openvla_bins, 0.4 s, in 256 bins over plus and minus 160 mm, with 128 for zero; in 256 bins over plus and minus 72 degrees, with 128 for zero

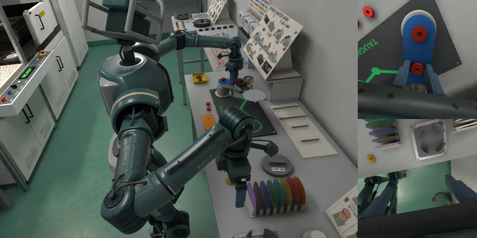R 145 175 705, 9 80 60, 10 59 -80, 110. L 307 -217 1469, 9 80 59, 64 -50 58, 31. Base. Camera 837, -9 -80 -60

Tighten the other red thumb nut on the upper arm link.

128 128 128 128 128 128 255 128 128 128 128 127 127 22 128 128 128
